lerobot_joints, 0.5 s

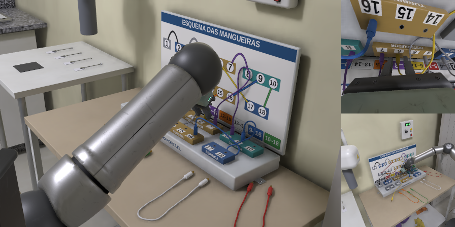R joints 51 58 55 81 -83 46 64, 718 -277 92, 47 -32 -82, 57 83 0, 28. Torso joints 458. Base. Camera -427 -232 639, 90 5 -43, 6 -100 1
{"j1.pos": 51.3, "j2.pos": 57.6, "j3.pos": 55.3, "j4.pos": 81.0, "j5.pos": -82.9, "j6.pos": 46.1, "j7.pos": 64.5, "grip.pos": 25, "t1.pos": 457.5, "forward.pos": 0.0, "left.pos": 0.0, "turn_left.pos": 0.0}

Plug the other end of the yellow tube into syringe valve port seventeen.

{"j1.pos": 52.1, "j2.pos": 53.5, "j3.pos": 61.8, "j4.pos": 82.7, "j5.pos": -73.5, "j6.pos": 52.2, "j7.pos": 70.0, "grip.pos": 25, "t1.pos": 457.0, "forward.pos": 0.0, "left.pos": 0.0, "turn_left.pos": 0.0}
